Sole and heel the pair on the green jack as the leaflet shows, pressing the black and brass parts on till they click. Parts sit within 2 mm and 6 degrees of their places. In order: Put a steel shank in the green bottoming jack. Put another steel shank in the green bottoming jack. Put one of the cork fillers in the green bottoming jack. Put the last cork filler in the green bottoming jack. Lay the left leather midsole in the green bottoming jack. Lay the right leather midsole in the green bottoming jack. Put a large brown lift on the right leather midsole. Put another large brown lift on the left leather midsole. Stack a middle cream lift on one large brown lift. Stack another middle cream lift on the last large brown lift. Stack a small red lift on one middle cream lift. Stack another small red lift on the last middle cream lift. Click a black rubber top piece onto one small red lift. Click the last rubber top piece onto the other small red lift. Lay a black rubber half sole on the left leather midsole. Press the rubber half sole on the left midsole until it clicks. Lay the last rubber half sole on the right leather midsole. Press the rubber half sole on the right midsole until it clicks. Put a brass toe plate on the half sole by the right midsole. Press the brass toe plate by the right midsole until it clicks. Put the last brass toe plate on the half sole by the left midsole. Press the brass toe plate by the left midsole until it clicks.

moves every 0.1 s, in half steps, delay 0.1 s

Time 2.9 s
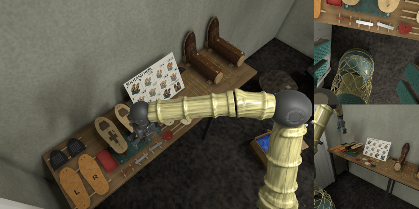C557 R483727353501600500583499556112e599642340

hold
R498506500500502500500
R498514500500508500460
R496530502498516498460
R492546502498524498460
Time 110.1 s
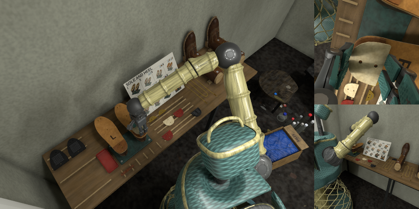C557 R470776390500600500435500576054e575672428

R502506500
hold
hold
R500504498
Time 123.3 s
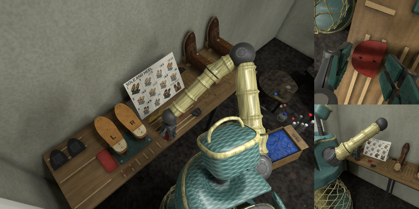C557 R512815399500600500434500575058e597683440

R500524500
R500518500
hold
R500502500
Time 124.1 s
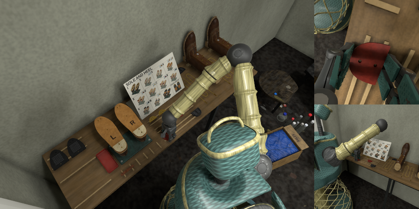C557 R513820399500600500434501575052e595686441

hold
hold
R500486500
R498470498
R494446494500500500490
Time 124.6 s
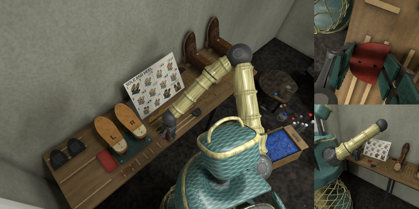C557 R513819399500600500434501575052e595686441

R486428489e521466481
R475416479e515464479
R467410473e503462474
R461408468e497458470
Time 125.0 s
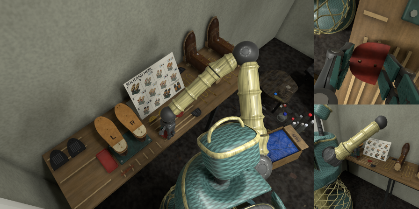C557 R510805396500600500434500575052e599678437

R458408464500502500500e493462470
R458410462e489464470
R456416462e483466471
R442428460e463472474
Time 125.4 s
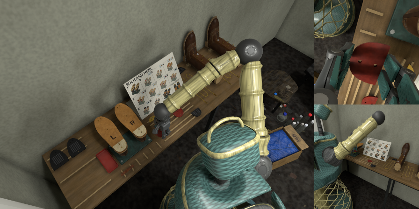C557 R500782388500600500434500575052e597668428

R428442457e443480474
R412462460e423488475
R404480462e411496476
R400490466e405504476
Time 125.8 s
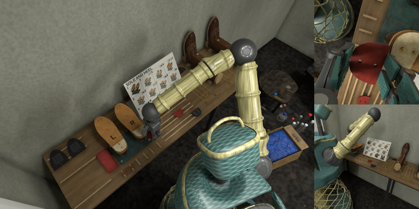C557 R484771380501600500434500575052e581665423

R399494468e407508474
R399494470500502502500e409512472
R399496470e411514472
R403500472e415516472
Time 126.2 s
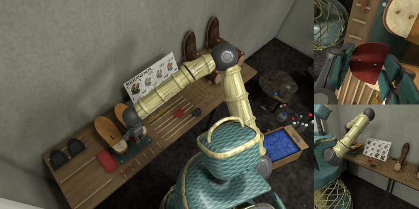C557 R462770373501600500435501576052e561667417

R411506474e421520471
R431520481
R453532488
R478532495
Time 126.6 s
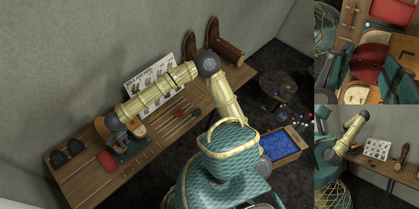C557 R445772368501600500435501576052e546671412

R494526500
R502514500
hold
hold
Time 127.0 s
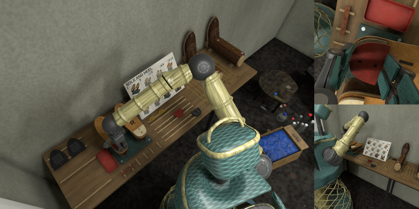C557 R443777367500600500435500576052e544672411

R500504500
R500508500
R500512500
R500512500
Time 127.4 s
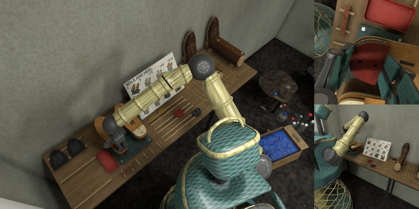C557 R443778367500600500435500576052e544673411

R500512500
R500512500
R500510500
R500508500
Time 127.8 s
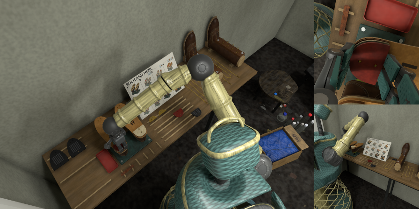C557 R443781367500600500435500576052e543674411

hold
hold
R500502500500500500510
R500500500500500500507
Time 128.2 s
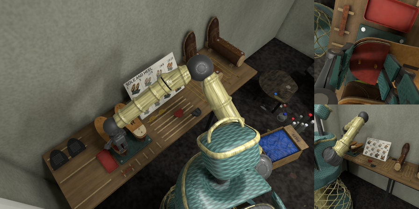C557 R443781367500600500435500576053e543674412

R500500502
hold
hold
hold
R500496500e502504506
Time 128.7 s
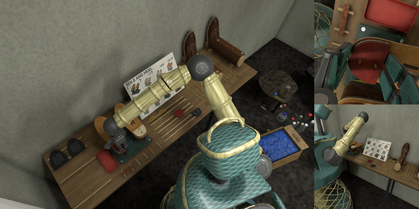C557 R443781368500600500435500576059e543674412

R500484500
R504472502
R519460515
R539454532
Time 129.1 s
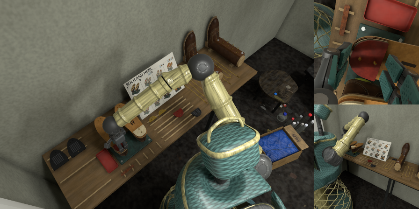C557 R444777368500600500435500576059e546672412

R560468552e574486535
R577488565e584494545
R581498571e590498544
R581500571e590498540
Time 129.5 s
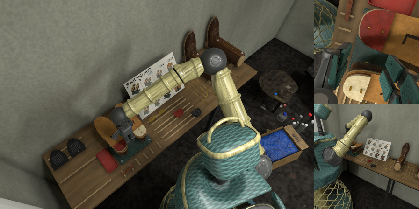C557 R457772380500600500435500576059e564669421

R581500571e590500538
R581502571e592502534
R581508571e591508532
R581514569e589512528
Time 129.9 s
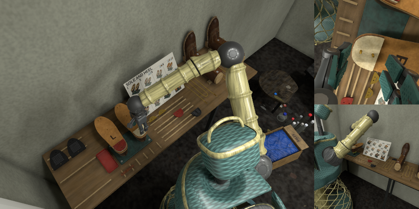C557 R475772395500600500435500576059e584670429

R579524567e583516527
R577534563e579520527
R575542561e573524525
R573550559e571528525
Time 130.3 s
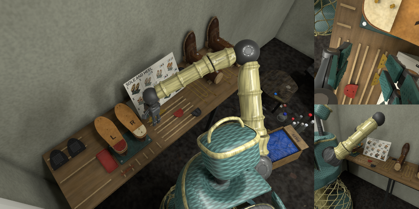C557 R492778409500600499435500576059e602675435

R573552559e567530521
R572554557e567532519
R572554557e567534517
R573552559e569534515
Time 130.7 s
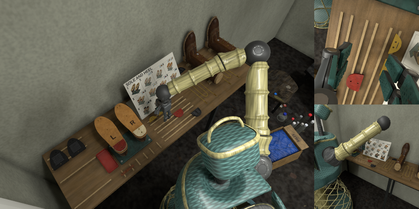C557 R508790422500600499435501576059e618682439

R573548561e571534511
R573548559e568534509
R568552555502500500500e562536507
R560556552e552536508
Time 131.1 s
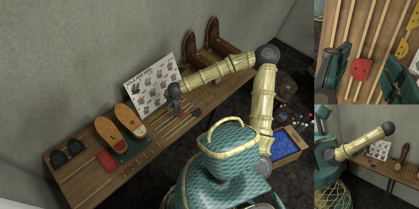C557 R524801434500600499435501576059e633690442

R544556538e532534511
R527552523e512528511
R510542508e498518510
R502528502e492512506
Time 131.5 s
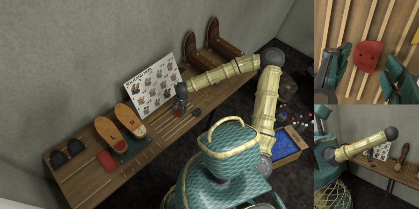C557 R533813441500600499435500576059e637697444

R500512500
hold
hold
R498500498
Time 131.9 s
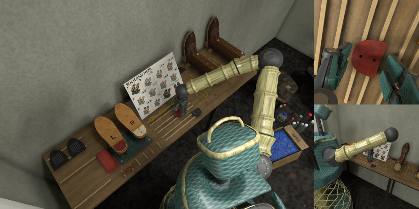C557 R533815442500600500435500576059e637697444

hold
hold
hold
hold
R498500498
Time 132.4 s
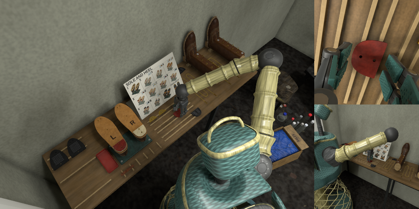C557 R533815441500600500435500576059e636697444

hold
hold
hold
R500512500
R500522500
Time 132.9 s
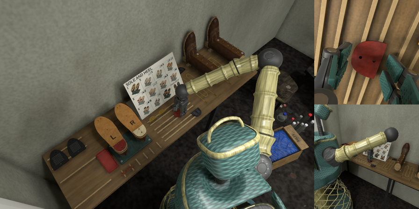C557 R532815441500600500435500576059e636698445

R500524500
R500516500
R500510500
hold
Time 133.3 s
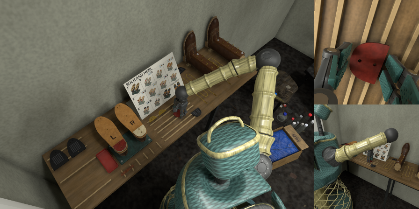C557 R533820441500600500435500576059e634699446

hold
R500500498500500500485
hold
hold
